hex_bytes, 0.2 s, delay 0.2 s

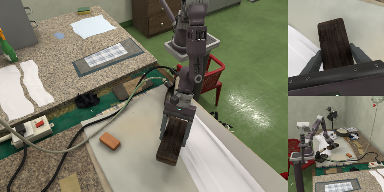R 95 729 458, -20 83 -52, -93 0 36, 77. Camera 819, -2 73 69, 100 2 0

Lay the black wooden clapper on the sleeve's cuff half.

76C7197D28F780267C63D
